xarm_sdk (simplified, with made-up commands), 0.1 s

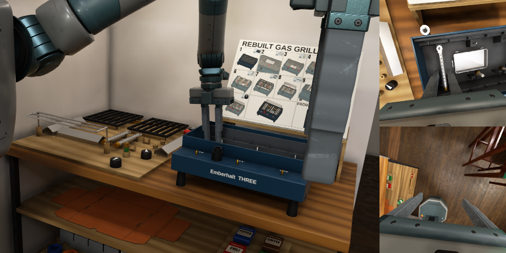R 668 -95 361, 0 0 -100, 0 -100 0, 128. L 407 640 105, 13 -2 -99, 98 -13 13, 26. Base. Camera 644 -469 468, -26 92 -27, 95 29 8
right.set_servo_cartesian([667.9, -94.8, 361.0, 179.9, 0.1, 0.0])
right.set_gripper_position(850)
left.set_servo_cartesian([406.7, 640.1, 105.0, 172.7, 0.0, 82.6])
left.set_gripper_position(172)
base.move(0.0, 0.0, 0.0)

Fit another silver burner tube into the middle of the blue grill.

right.set_servo_cartesian([668.0, -94.8, 360.9, 180.0, 0.1, 0.0])
left.set_servo_cartesian([405.1, 640.3, 135.6, 172.7, 0.1, 82.5])
